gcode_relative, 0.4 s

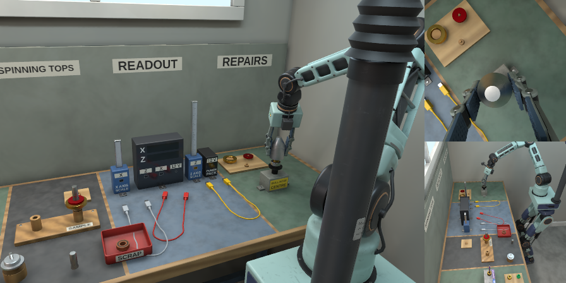R 553 -219 149, 30 -13 -94, -39 -92 0, 49. Base. Camera -348 456 621, 84 -39 -38, -41 -91 3

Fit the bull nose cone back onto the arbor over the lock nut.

G91 G1 X0.0 Y0.1 Z-28.0 A0.5 B-0.2 C-0.2 S38.2
